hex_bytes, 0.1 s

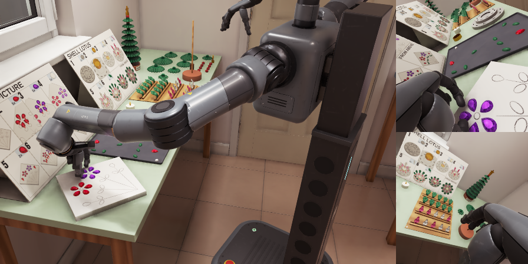R 170 359 1471, 0 100 -1, -83 0 55, 96, tips 17 -13 122, 29 106 123, 6 107 125, -18 107 121. L -347 674 895, 7 100 1, 12 0 -99, 10, tips 17 -27 108, 25 -63 109, 6 -44 68, -13 -41 60. Camera 1455, 1 50 86, 100 -3 0

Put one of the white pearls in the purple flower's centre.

800800800800800800000800800800800800800800800800800800800800800800800800800E688008008008008008008007F98118017FC80E
